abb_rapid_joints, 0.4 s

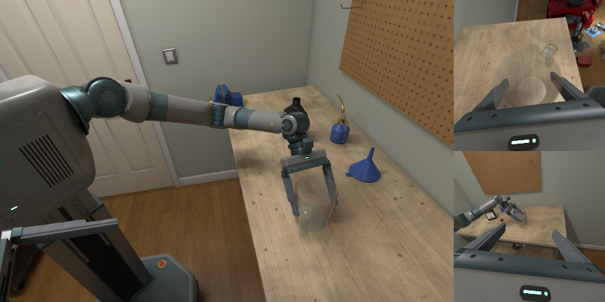R joints 44 18 -18 141 -115 90 32, 503 -2 391, 40 83 -38, 80 -52 -29, 128. L joints 18 57 -6 95 -101 70 -31, 638 482 119, 51 -39 -77, -61 -79 0, 115. Torso joints 845. Camera 760 -2 718, -54 57 -62, 78 62 -11
T_ROB_R: MoveAbsJ [43.8,18.4,-18.2,141.4,-115.0,89.9,31.5], vmax, fine, tool0;
T_ROB_R: g_MoveTo 128.0;
T_ROB_L: MoveAbsJ [17.8,57.4,-6.1,94.9,-100.9,70.0,-31.2], vmax, fine, tool0;
T_ROB_L: g_MoveTo 114.9;
Set_torso [845.4];

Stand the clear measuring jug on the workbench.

T_ROB_R: MoveAbsJ [43.6,18.5,-18.2,141.3,-115.0,89.8,31.3], vmax, fine, tool0;
T_ROB_L: MoveAbsJ [-4.7,64.8,12.2,95.6,-84.4,71.7,-51.1], vmax, fine, tool0;
T_ROB_L: g_MoveTo 110.8;
Set_torso [846.6];
